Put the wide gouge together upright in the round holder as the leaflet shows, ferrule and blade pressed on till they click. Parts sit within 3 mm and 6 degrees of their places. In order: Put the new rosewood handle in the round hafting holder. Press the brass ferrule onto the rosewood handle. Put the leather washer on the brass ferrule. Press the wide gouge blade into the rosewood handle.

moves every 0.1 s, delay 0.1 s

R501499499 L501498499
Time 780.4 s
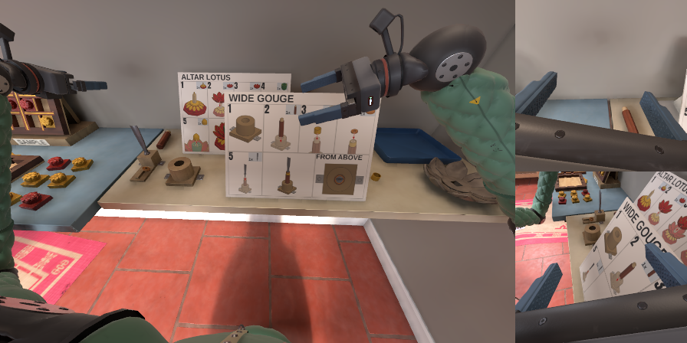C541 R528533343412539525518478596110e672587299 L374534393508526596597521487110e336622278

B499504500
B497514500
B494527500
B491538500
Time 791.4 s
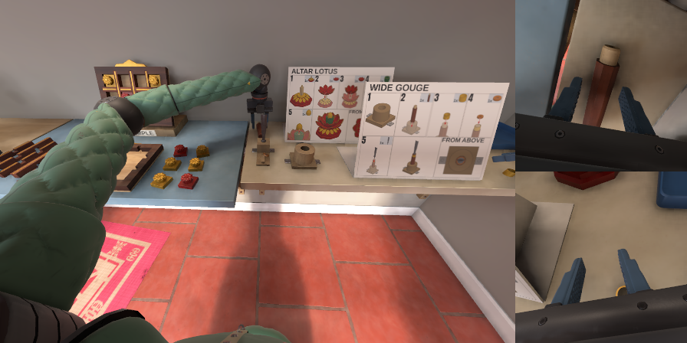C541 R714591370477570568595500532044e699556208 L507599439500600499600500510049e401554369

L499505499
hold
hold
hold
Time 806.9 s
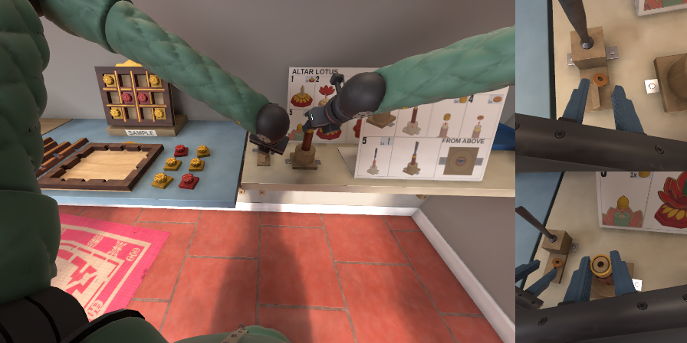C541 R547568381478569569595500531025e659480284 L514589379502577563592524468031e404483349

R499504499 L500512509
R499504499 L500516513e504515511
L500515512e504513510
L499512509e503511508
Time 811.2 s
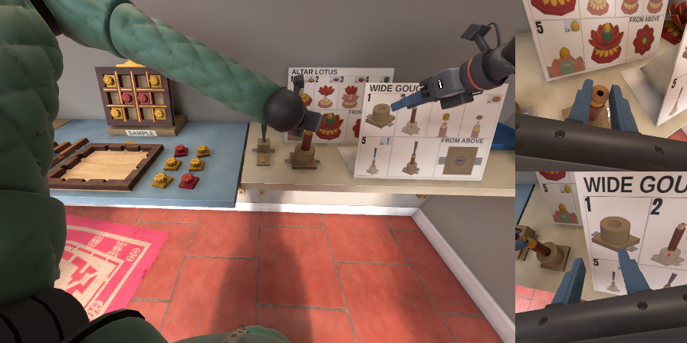C541 R601544365478569569595500531044e691504228 L548563379552548571582497442022e402490353

L500503501
L499502500
hold
hold
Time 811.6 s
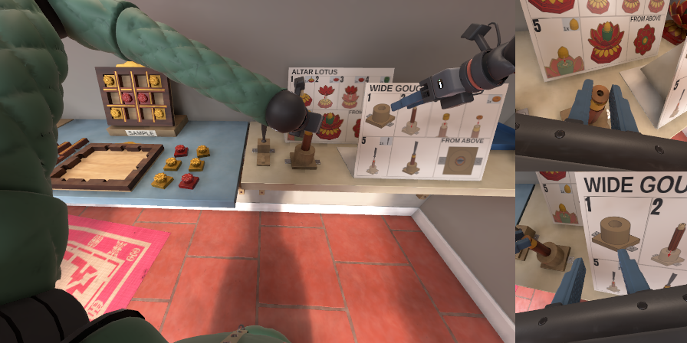C541 R601543365478569569595500531044e691504228 L549564380552548570581497442022e403491354

hold
L499499499500499500519
hold
hold
hold
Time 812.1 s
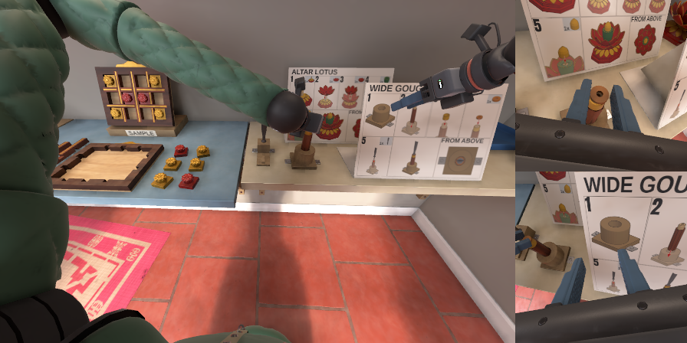C541 R601544365478569569595500531044e691504228 L549565380551548571582497443042e404491354

hold
hold
L497497497
L494494493
L488492491499499500500
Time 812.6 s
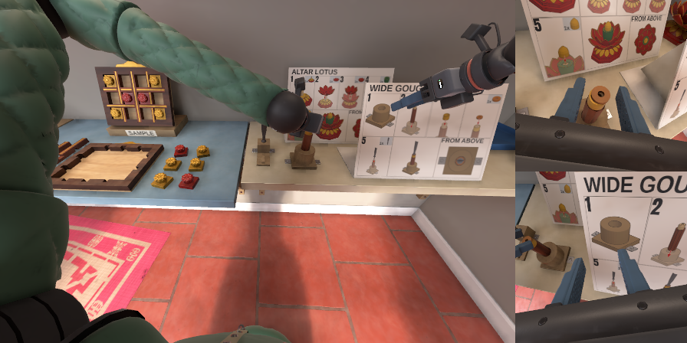C541 R601544365478569569595500531044e691504228 L548564380551549571582497443041e403491353

L479491490498496501500e490491491
L472494496496491503500e491488489
L467499505495487504500e494489490
L465505513493484505500e495493493
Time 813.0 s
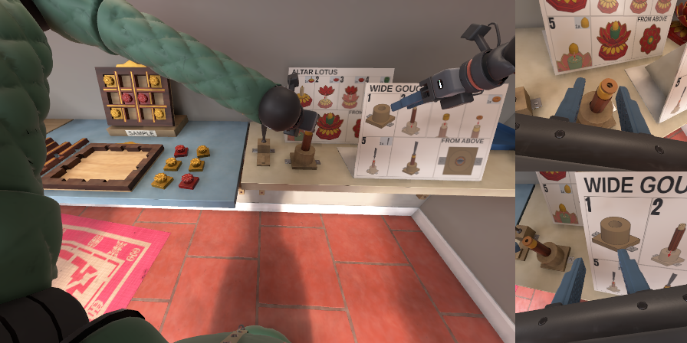C541 R601543365478569569595500531044e691504228 L541562377546551572585496448041e399487350

R499499500 L465506516492483505500e496495495
L465506515492483504500e496497496
L465505514492483503500e496498497
L465505514492483503500e495500498
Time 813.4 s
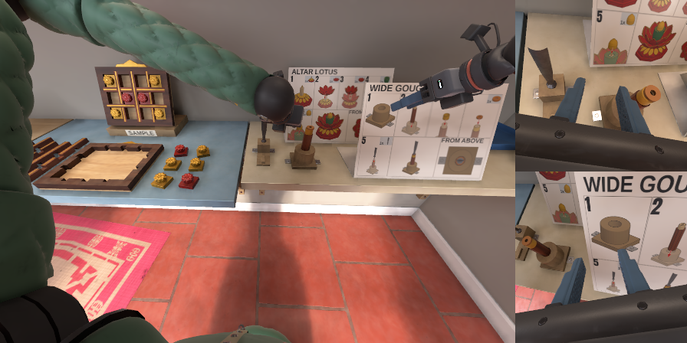C541 R601544365478569569595500531044e691504228 L525565384524562574596498472041e394484346

L465505514492483503500e495501498
L470505511493485502500e496502499
L478503508495489502500e498501500
L487501504497494501500
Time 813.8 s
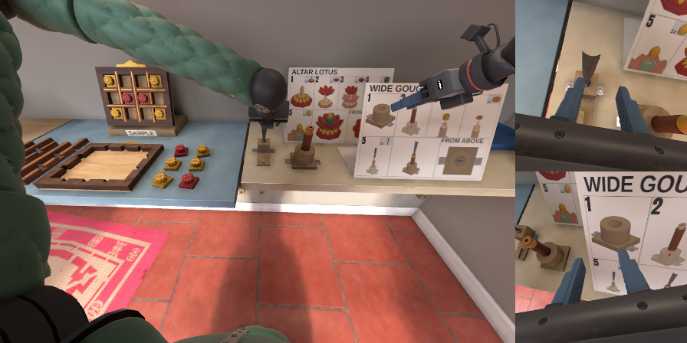C541 R601544365478569569595500531044e691504228 L514567389507570571600499492041e392484344

L494499501
hold
hold
L499502503
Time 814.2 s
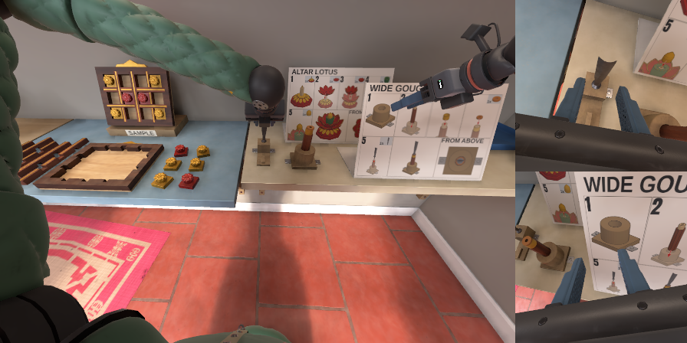C541 R601544365478569569595500531044e691504228 L511568390503572569600500497041e391484344

L499506508
L499512514
L499516518500500501500
L499517516e508511511
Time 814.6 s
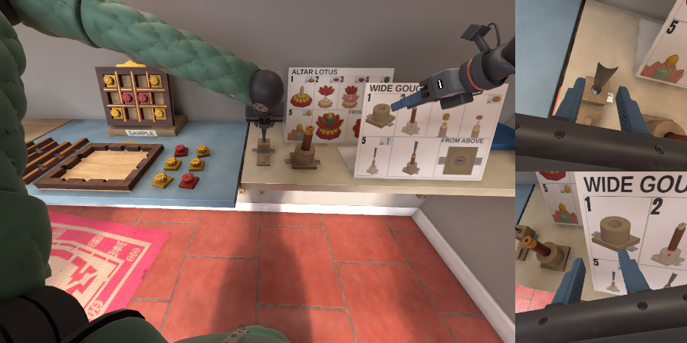C541 R601544365478569569595500531044e691504228 L511571394502572569600500497041e391486346

L499513513500500500500e507508509
L499508508
L499506506
hold
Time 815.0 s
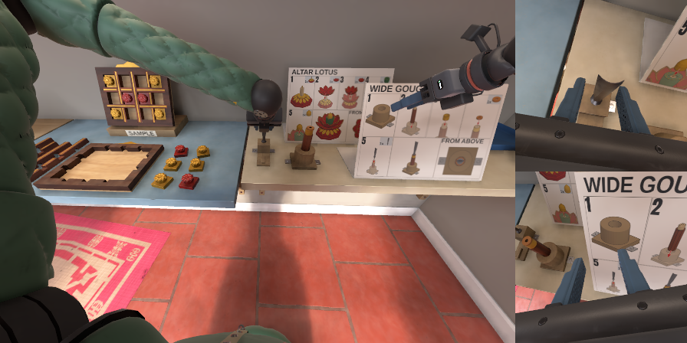C541 R601544365478569569595500531044e691504228 L511578400502572569600500497041e393490349

hold
hold
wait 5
L498498499500500500460
L498498499500500500460
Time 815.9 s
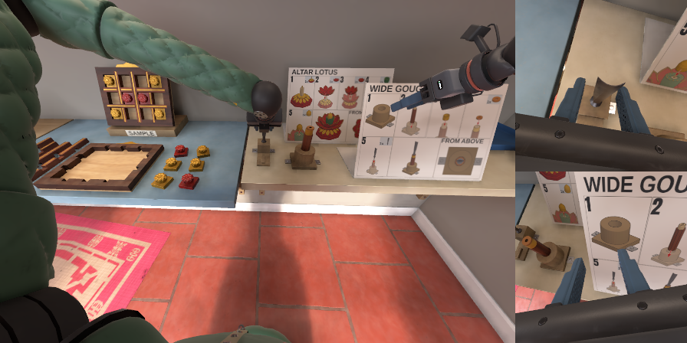C541 R601544365478569569595500531044e691504228 L511578400502572569600500497041e393490349

L499498499500500500462
hold
hold
hold
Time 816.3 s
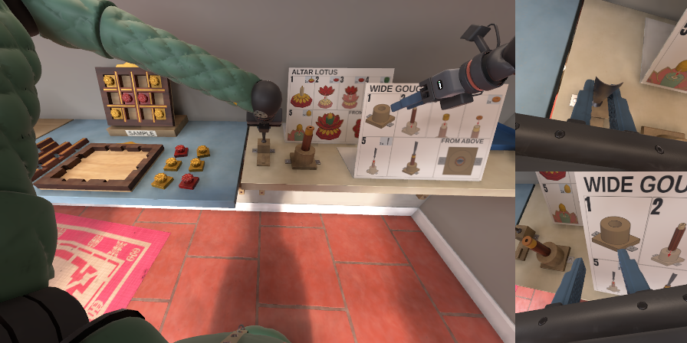C541 R601544365478569569595500531044e691504228 L511578400502572569600500497019e393490349

L499496499
L499491499
L499482499
L499471499e499490493
L504464497e503484491
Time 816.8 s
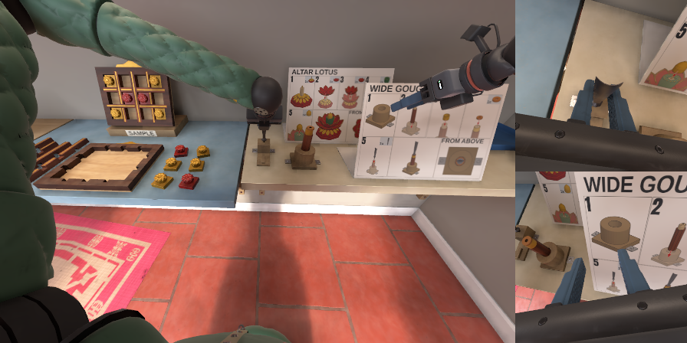C541 R601544365478569569595500531044e691504228 L511573400502572569600500497019e392487347

L513460492e512481493
L524464486e523481498
L534467481e532480501
L538471479e538481503
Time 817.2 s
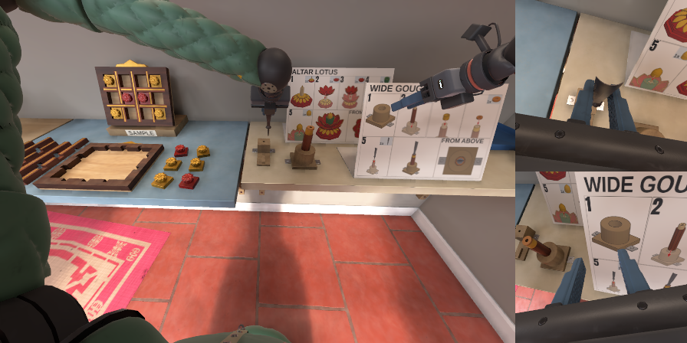C541 R601544365478569569595500531044e691504228 L518558396502572569600500497019e399478344

L539471479e539482502
L539470479e540482501
L539471478e540484500
L536474479e538485499
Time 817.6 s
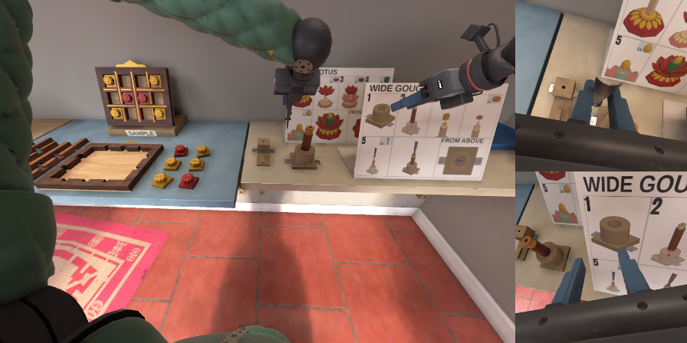C541 R601544365478569569595500531044e691504228 L534547388501572569600501497019e414470343

L532478482e534489499
L524486486e528494501
L513498492
L504504497
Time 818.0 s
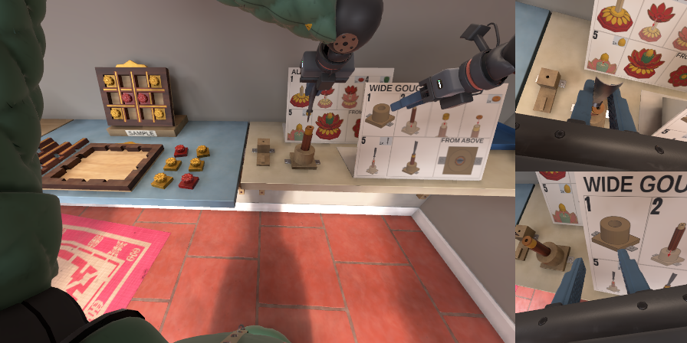C541 R601544365478569569595500531044e690504228 L546540382501572569600501497019e424465342

L500503499
hold
hold
hold
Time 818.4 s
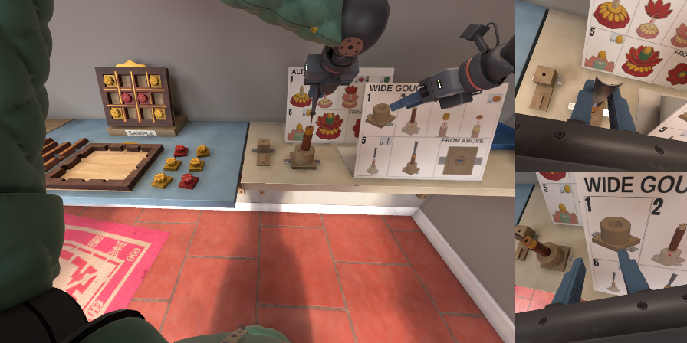C541 R601544365478569569595500531044e691504228 L547541381502572569600500497019e425466343

hold
L499503499500500501500
L499508498
L500512498500500501500
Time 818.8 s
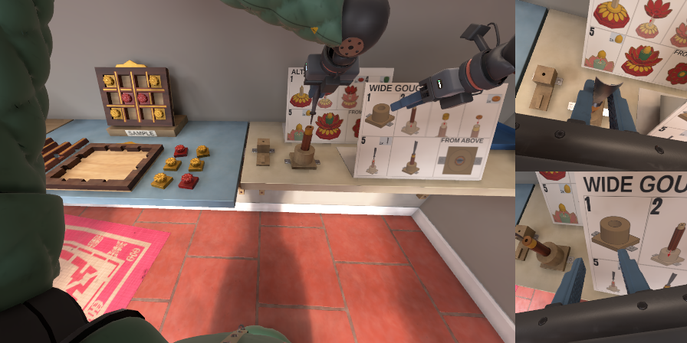C541 R601544365478569569595500531044e690504228 L547542381501572569600501497019e425466343

L499514499
L499516500
L498517500500500500500e508508508
L498515499e508507507
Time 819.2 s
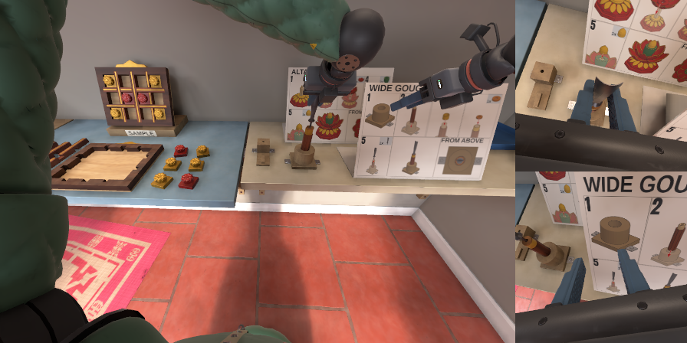C541 R601544365478569569595500531044e690504228 L548549381501572569600502497019e427469345

L499513498e507507507
L499511499e507508507
L499512499
hold
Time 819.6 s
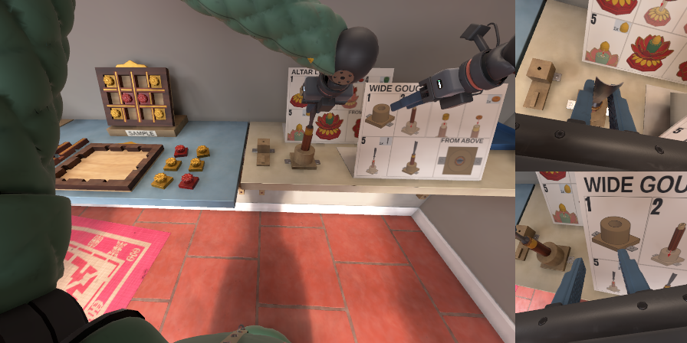C541 R601544365478569569595500531044e691504228 L548552381501572570600502497019e428469346

hold
L499506500
L498501500
L498496500
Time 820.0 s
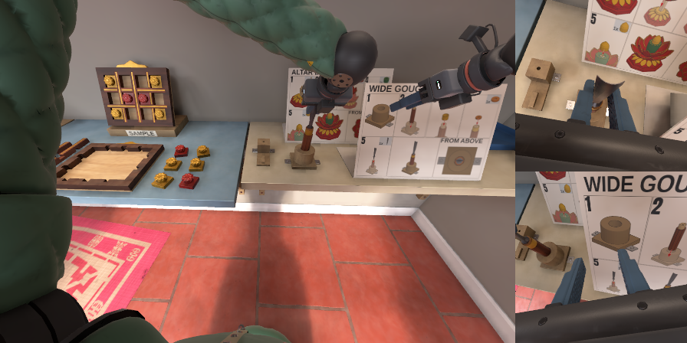C541 R601544366478569569595500531044e691504229 L548553381501572570600502497019e429470347

L498492499
hold
hold
L499497498
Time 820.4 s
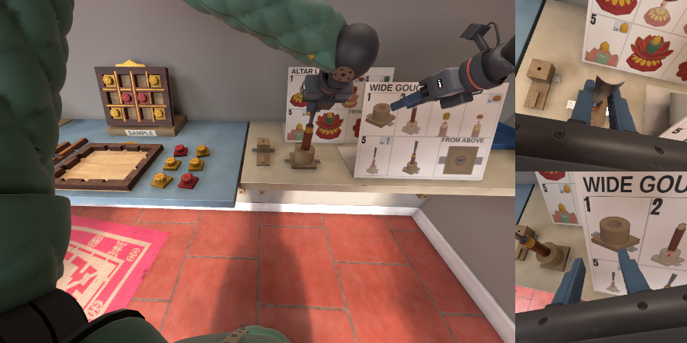C541 R601543365478569569595500531044e690504228 L547551381501572569600502497019e427469346

hold
hold
hold
L498500499
L498501499
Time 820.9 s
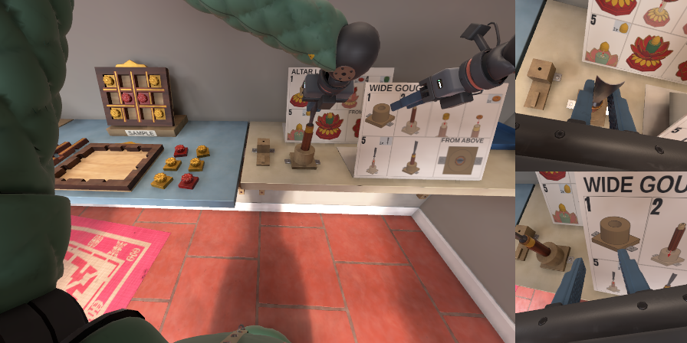C541 R601544365478569569595500531044e690504228 L548551381501573569600502497019e428469346

L499503499
L499503499
hold
hold
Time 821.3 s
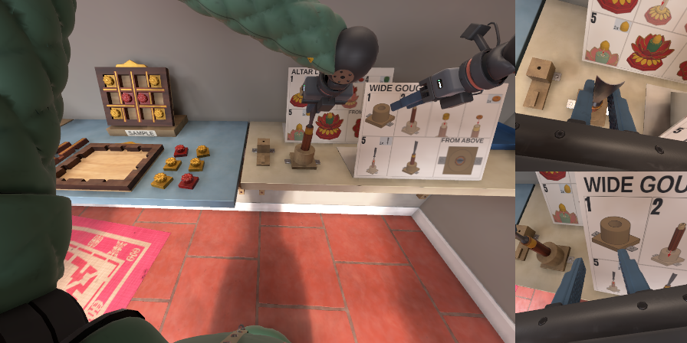C541 R601544365478569569595500531044e690504228 L548553381501573569600502497019e428470346

hold
L498498499500500500533
hold
hold
L499499499
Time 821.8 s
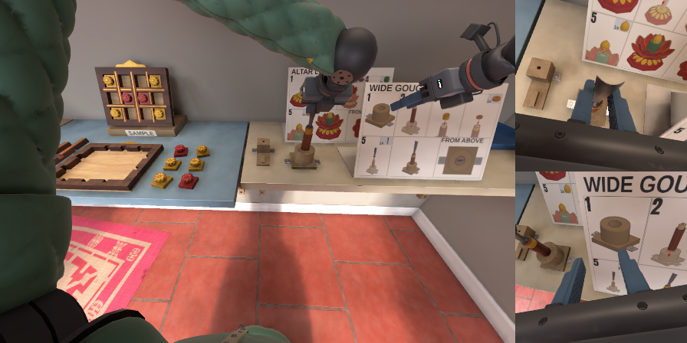C541 R601544365478569569595500531044e690504228 L547553381501573569600502497040e428470346

hold
hold
L499496498
L499493494
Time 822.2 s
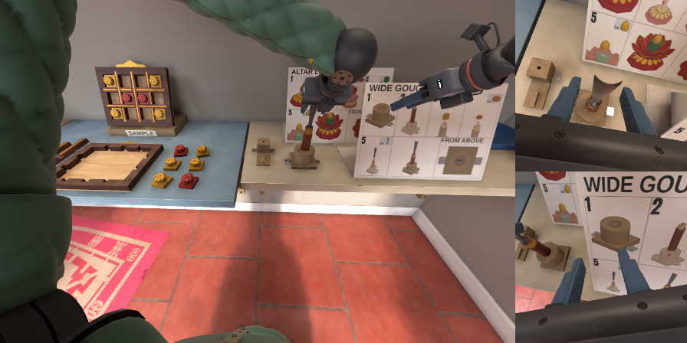C541 R601544365478569569595500531044e690504228 L547553381501573569600502497052e428470346

L498486487e503493495
L498479479e502488491
L499471470e501485488
L499468464e502484486
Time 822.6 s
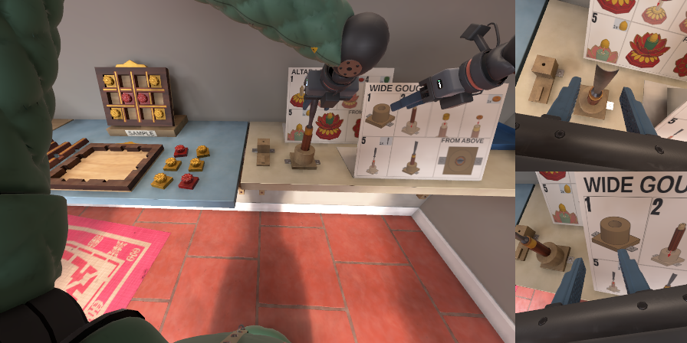C541 R601544365478569569595500531044e690504228 L547545373501572569600502497052e427465342

L498469461e502483485
L498474463e503485486
L498481471e504489490
L499488481
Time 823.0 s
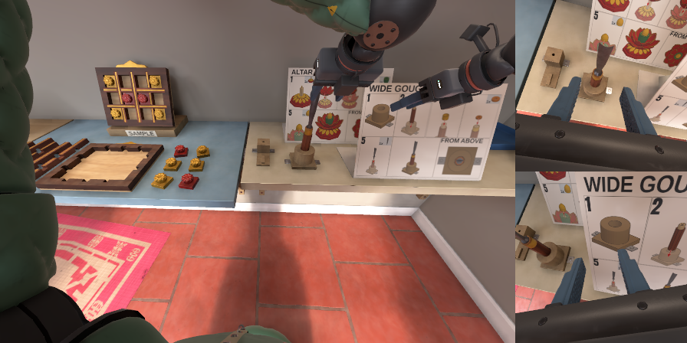C541 R601544365478569569595500531044e690504229 L547535359501572569600502497052e427457335

L499493489
L499497495
hold
hold
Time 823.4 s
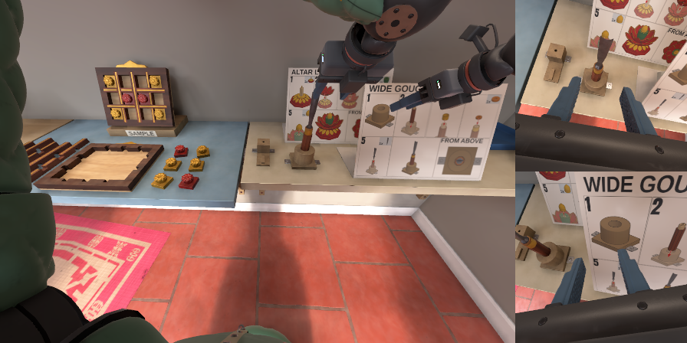C541 R601544366478569569595500531044e690504229 L547533356501573569600502497052e427456334

hold
hold
hold
hold
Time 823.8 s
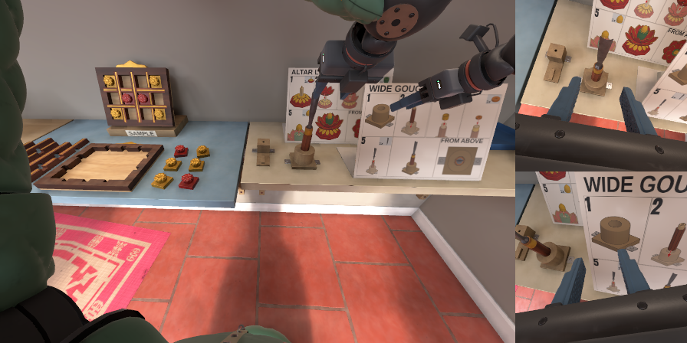C541 R601544365478569569595500531044e690504228 L547533356501573569600502497052e427456334

hold
hold
hold
hold
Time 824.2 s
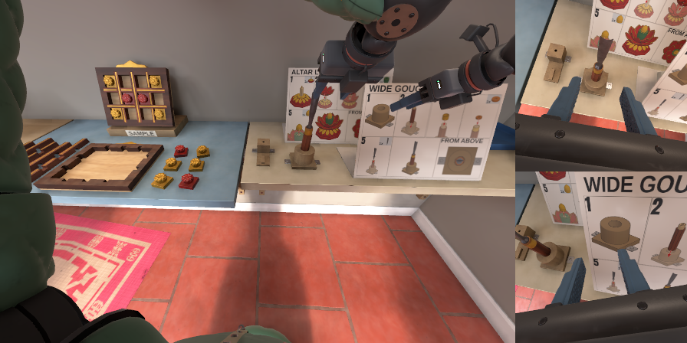C541 R601544365478569569595500531044e690504228 L547533356501573569600502497052e427456334

done
